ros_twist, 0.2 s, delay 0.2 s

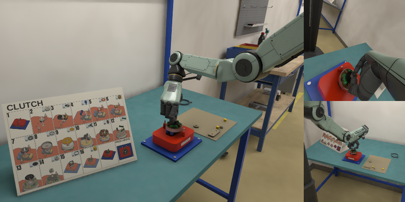R 594 188 120, 0 0 -100, -69 73 0, 6, tips 22 37 127, 24 73 130, 8 52 85, -13 49 75. Base. Camera -148 694 587, 81 -43 -39, -46 -89 3

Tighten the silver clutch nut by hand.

twist: {linear: {x: 0.002, y: -0.006, z: 0.001}, angular: {x: -0.01, y: -0.03, z: -1.64}}
gripper: {position: 0.000}
thumb: {thumb_x: 0.000, thumb_y: 0.015, thumb_z: -0.004}
index: {index_x: 0.001, index_y: -0.011, index_z: -0.006}
middle: {middle_x: 0.000, middle_y: 0.001, middle_z: -0.014}
ring: {ring_x: 0.000, ring_y: 0.005, ring_z: -0.006}
cmd_vel: {linear: {x: 0.000, y: 0.000}, angular: {z: 0.00}}
